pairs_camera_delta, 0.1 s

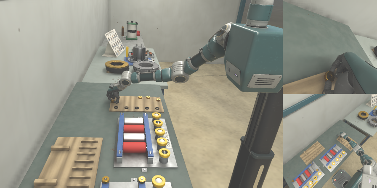R -186 55 1483, -5 90 42, -74 -32 59, 13, tips 17 26 106, 18 64 107, 6 44 74, -10 40 66, -22 39 59. Base. Camera 693, 5 -90 -42

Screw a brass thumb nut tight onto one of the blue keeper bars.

position x=+0 y=-1 z=-1 grip=-13 thumb thumb_x=+0 thumb_y=+8 thumb_z=-3 index index_x=+2 index_y=-7 index_z=-3 middle middle_x=+0 middle_y=+0 middle_z=-2 ring ring_x=+0 ring_y=+0 ring_z=-3 little little_x=+1 little_y=+0 little_z=-3 | base forward=+0 left=+0 turn_left=+0.0
